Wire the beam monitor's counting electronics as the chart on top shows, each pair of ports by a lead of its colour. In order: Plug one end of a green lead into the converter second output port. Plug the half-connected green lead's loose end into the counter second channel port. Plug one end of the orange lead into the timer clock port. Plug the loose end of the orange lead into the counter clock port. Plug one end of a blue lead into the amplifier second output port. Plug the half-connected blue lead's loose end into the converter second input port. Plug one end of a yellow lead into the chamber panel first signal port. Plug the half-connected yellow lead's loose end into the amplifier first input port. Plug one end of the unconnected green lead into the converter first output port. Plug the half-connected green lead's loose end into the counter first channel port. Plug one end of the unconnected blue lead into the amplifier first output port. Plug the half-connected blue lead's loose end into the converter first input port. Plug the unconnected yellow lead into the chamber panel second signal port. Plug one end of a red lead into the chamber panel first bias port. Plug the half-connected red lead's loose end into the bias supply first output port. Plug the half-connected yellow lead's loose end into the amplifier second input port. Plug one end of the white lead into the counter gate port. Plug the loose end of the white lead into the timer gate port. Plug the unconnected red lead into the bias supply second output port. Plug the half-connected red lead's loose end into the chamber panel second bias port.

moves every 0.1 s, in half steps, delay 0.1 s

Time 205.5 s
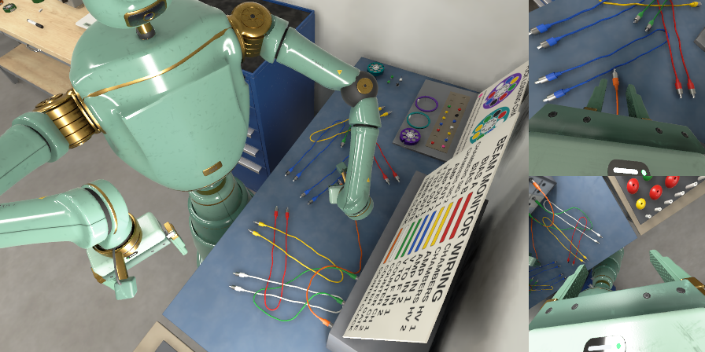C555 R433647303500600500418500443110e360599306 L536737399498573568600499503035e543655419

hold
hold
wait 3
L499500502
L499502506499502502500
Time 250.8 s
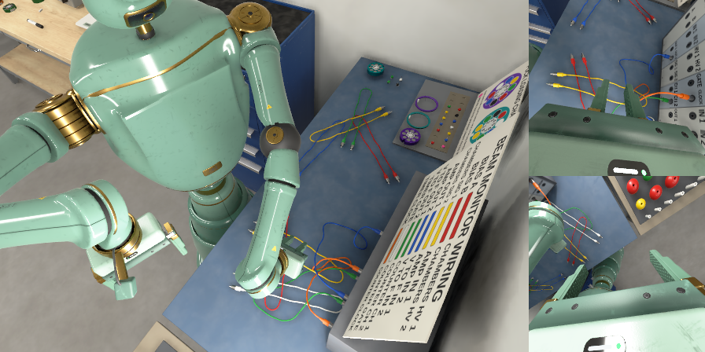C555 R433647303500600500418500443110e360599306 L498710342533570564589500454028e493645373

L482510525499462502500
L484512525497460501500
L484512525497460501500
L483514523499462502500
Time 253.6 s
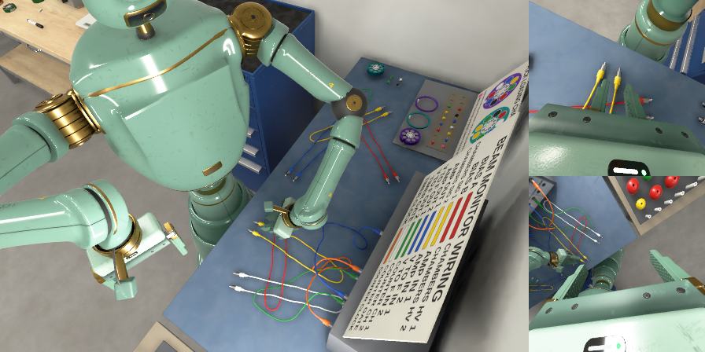C555 R433647303500600500418500443110e360599306 L473737369436573524535500593028e536660411

L499500502
L496502503
L494506504
L491506505
L491504505499500497500
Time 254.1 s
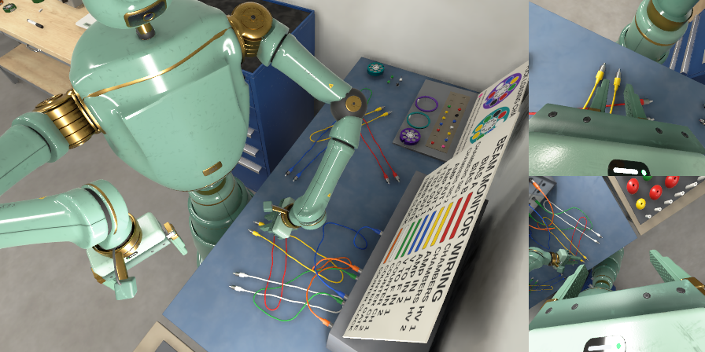C555 R433647303500600500418500443110e360599306 L472738370436573524535500593028e535660411

L494504504
L494506504
L492506503
L492506503498502499500
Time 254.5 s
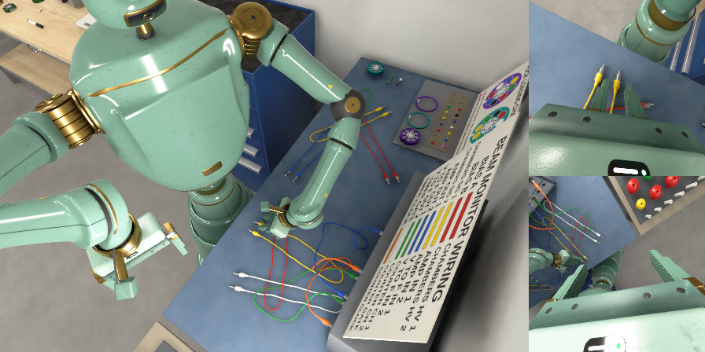C555 R433647303500600500418500443110e360599306 L471739370437574524535500594028e535661410

L493506506
L493504506
L494504504
L492506503
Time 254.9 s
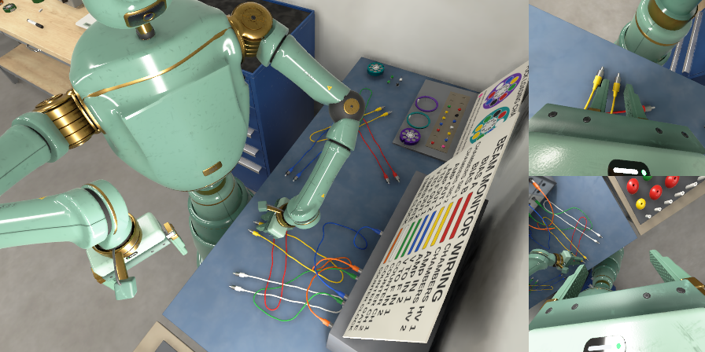C555 R433647303500600500418500443110e360599306 L469741371438574524536500593028e534662410

L492506503
L494506504
L496506503
L499508502
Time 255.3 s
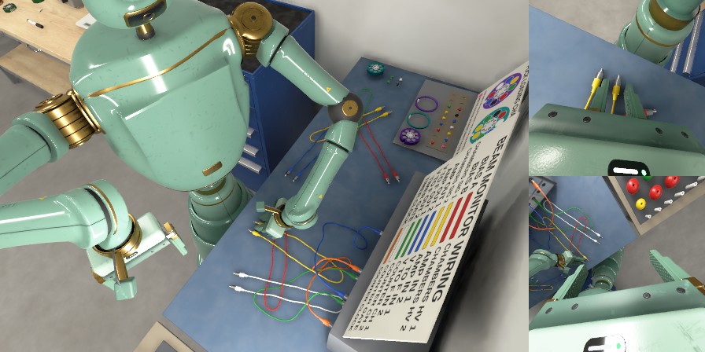C555 R433647303500600500418500443110e360599306 L468742372438574524536500593028e534663410

L500508500
L500500500
hold
hold
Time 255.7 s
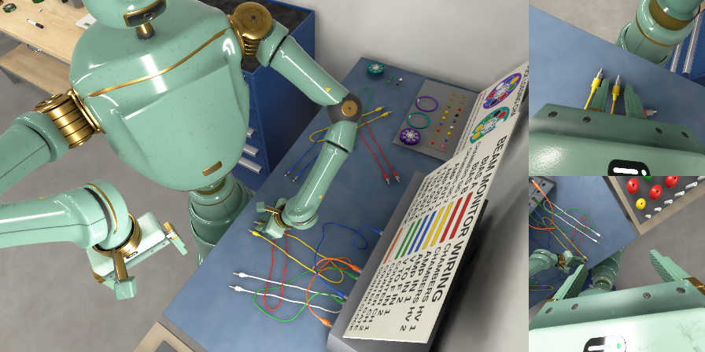C555 R433647303500600500418500443110e360599306 L468742372438574524536500593028e533663410

hold
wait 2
L500500500500500500472
hold
hold
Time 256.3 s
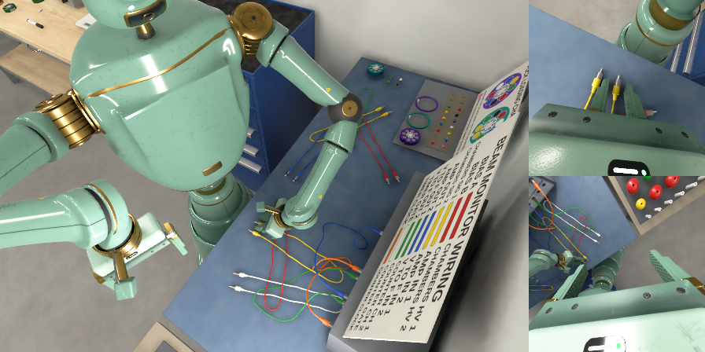C555 R433647304500600500418500443110e360599306 L468742372438574524536500593011e534663410

hold
hold
hold
hold
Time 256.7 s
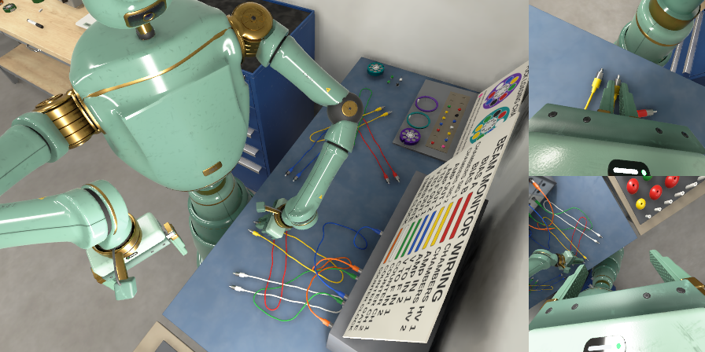C555 R433647303500600500418500443110e360599306 L468742371438574524536500593011e533663410

hold
L500474500500508500500
L502450501500516500500
L512444499500526500500
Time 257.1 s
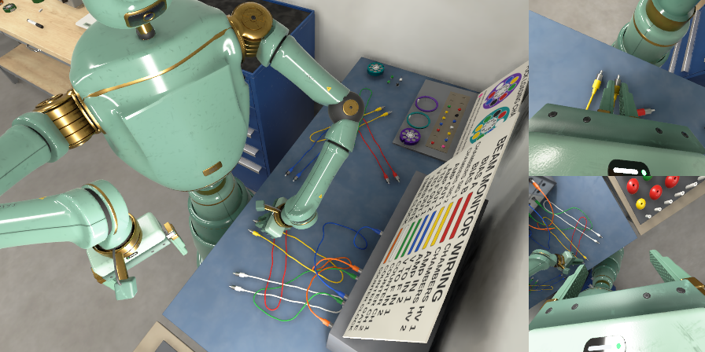C555 R433647303500600500418500443110e360599306 L468737371439575527541500591011e535660409

L521452499502534501500
L527460495502538501500
L528466493500540500500
L529472494501540498500
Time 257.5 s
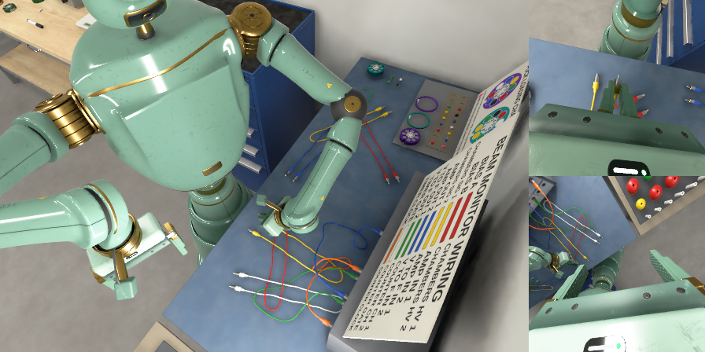C555 R433647303500600500418500443110e360599306 L474728371449574543564501577011e534654402

L530476497501540498500
L531476495503538499500
L531476495503538499500
L531476495500538500500
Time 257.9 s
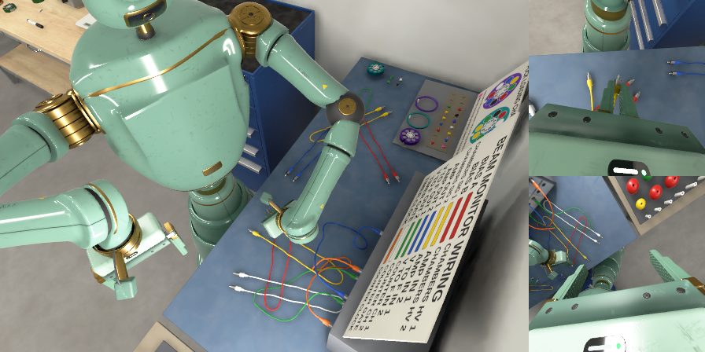C555 R433647303500600500418500443110e360599306 L481723370463574556584500554011e530649395

L531476495500538500500
L531476495501540498500
L532478493501540498500
L530478492500538500500
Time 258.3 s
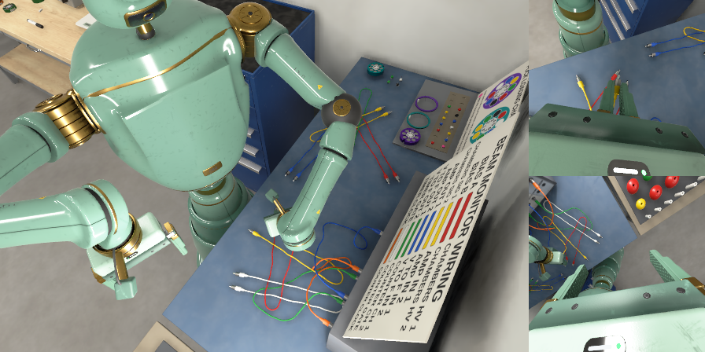C555 R433647303500600500418500443110e360599306 L487718368481574564596500528011e527645390

L532478493500538500500
L531480495501538498500
L531482495501538498500
L532484493500540500500
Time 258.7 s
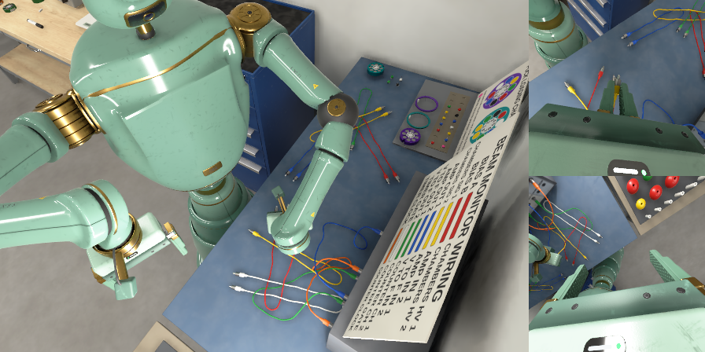C555 R433647303500600500418500443110e360599306 L494714367500575567600500500011e524641387

L532486493500540500500
L529488494501538498500
L529490494501538498500
L530490492500538500500
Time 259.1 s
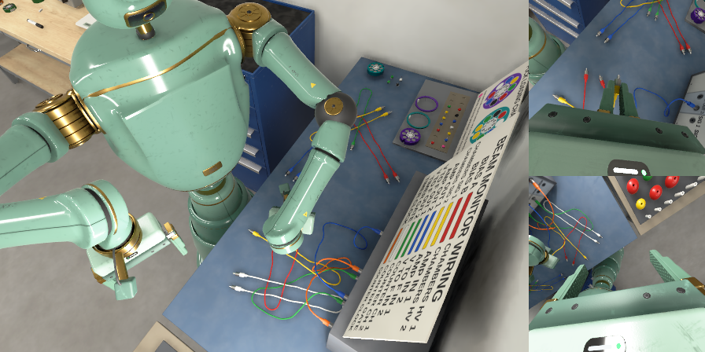C555 R433647303500600500418500443110e360599306 L501711365520575564595500470011e523639386

L530492492500538500500
L532494493501538498500
L532496493501538498500
L530498492500538500500e510512511
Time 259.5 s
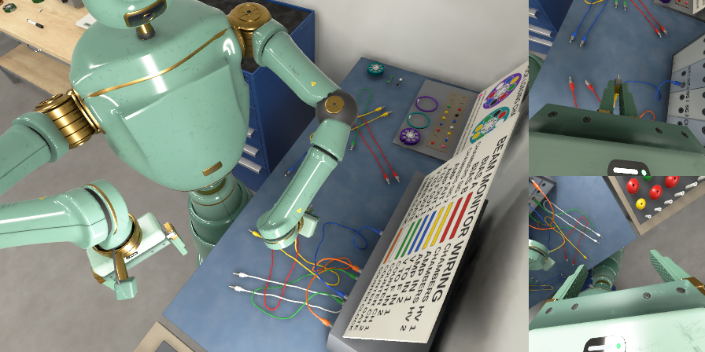C555 R433647303500600500418500443110e360599306 L508710363537574555583500444011e524639386

L529500494502538501500e513516515
L529502494502538501500
L528504491500540500500
L530506492498540499500e517506517
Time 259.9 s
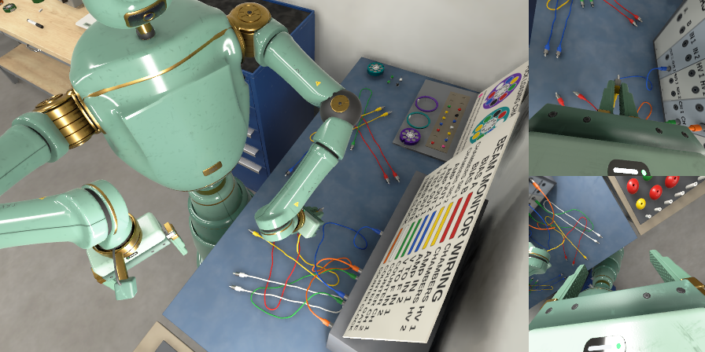C555 R433647303500600500418500443110e360599306 L515711361551575543563501423011e528642390

L530508492500538500500e517504517
L528508491500538500500e519518525
L528510493500538500500
L529512494500538500500
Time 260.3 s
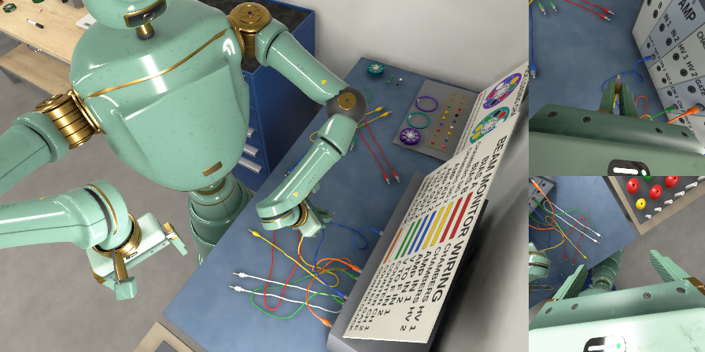C555 R433647303500600500418500443110e360599306 L521713360561575526538500408011e532645395

L528514491500538500500
L527514490500538500500
L528514491500540500500
L528516493500540500500
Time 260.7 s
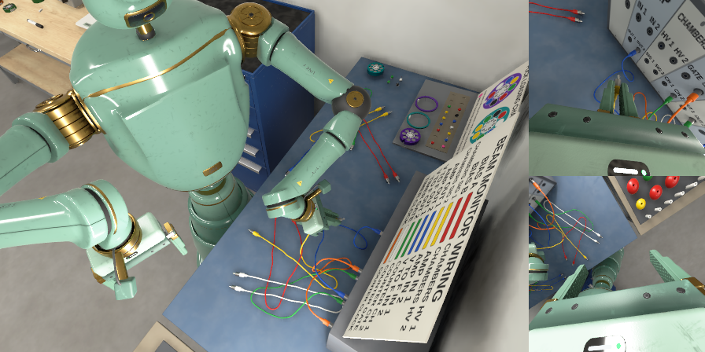C555 R433647303500600500418500443110e360599306 L528716358566575507510501401011e536652405

L528516493498538499500e520524551
L527516490498540499500e519522553
L527516490500540500500e521508550
L528516491500540500500
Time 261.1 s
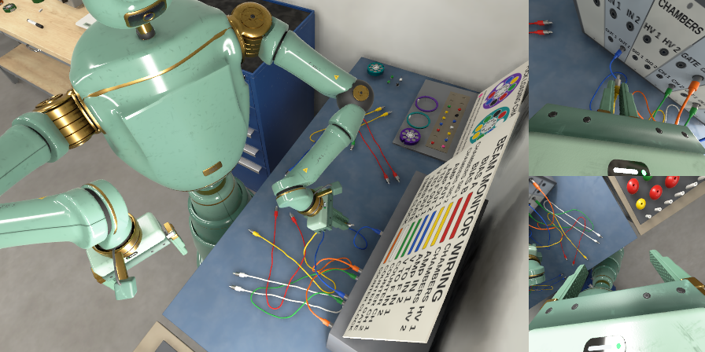C555 R433647303500600500418500443110e360599306 L533719356566574490485500401011e539656413

L531516490499540502500
L532520488499540502500
L533524487500538500500
L534532483500532500500
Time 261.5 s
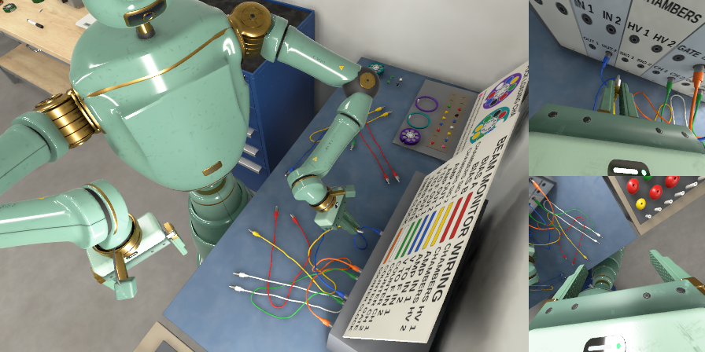C555 R433647303500600500418500443110e360599306 L541724353560574470454501411011e545653423

L533536482499522502500
L522526486499512502500
L511514494
hold
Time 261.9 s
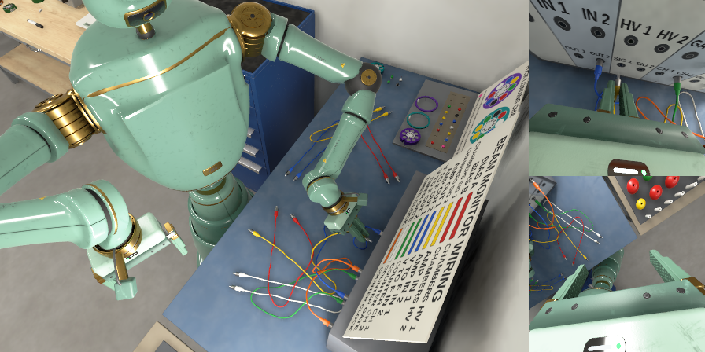C555 R433647303500600500418500443110e360599306 L546730350556574463445500417011e546653424

hold
hold
hold
hold
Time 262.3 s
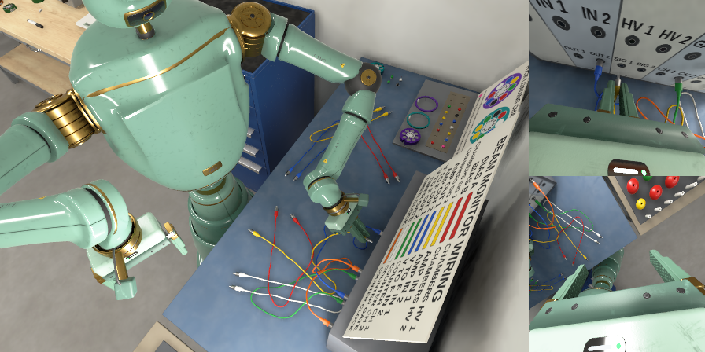C555 R433647303500600500418500443110e360599306 L546730350556575463445500417011e545653424

hold
L509496491
L518494484
L518494484
L513498491
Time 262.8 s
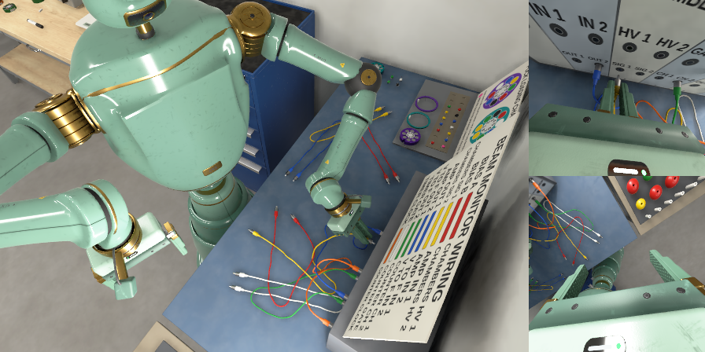C555 R433647303500600500418500443110e360599306 L549729348556575464445500416011e546652423

L512500493
L512498493
L515498492
L519500489
